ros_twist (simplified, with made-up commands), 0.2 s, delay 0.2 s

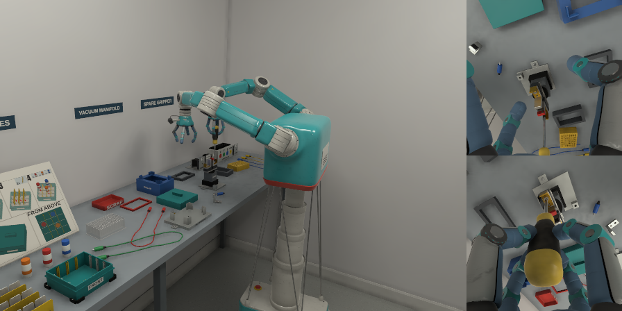R 470 -26 1144, 2 -1 -100, -22 98 -2, 26, tips 0 -19 122, 20 0 122, 0 20 122, -19 0 122. L 552 156 1129, 0 1 -100, 94 35 0, 64, tips 0 39 123, 96 0 109, 0 -39 123, -96 0 109. Base. Camera -329 1670 1549, 36 -89 -27, -92 -39 4

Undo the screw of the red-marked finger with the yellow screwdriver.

right_twist: {linear: {x: 0.002, y: 0.000, z: 0.000}, angular: {x: 0.03, y: 0.00, z: 2.25}}
right_gripper: {position: 0.011}
right_thumb: {thumb_x: 0.000, thumb_y: 0.005, thumb_z: 0.000}
right_index: {index_x: 0.000, index_y: 0.000, index_z: 0.000}
right_middle: {middle_x: 0.000, middle_y: 0.000, middle_z: 0.000}
right_ring: {ring_x: 0.000, ring_y: 0.000, ring_z: 0.000}
left_twist: {linear: {x: 0.000, y: 0.000, z: 0.000}, angular: {x: 0.00, y: 0.00, z: 0.00}}
left_gripper: {position: 0.064}
left_thumb: {thumb_x: 0.000, thumb_y: 0.000, thumb_z: 0.000}
left_index: {index_x: 0.000, index_y: 0.000, index_z: 0.000}
left_middle: {middle_x: 0.000, middle_y: 0.000, middle_z: 0.000}
left_ring: {ring_x: 0.000, ring_y: 0.000, ring_z: 0.000}
cmd_vel: {linear: {x: 0.000, y: 0.000}, angular: {z: 0.00}}
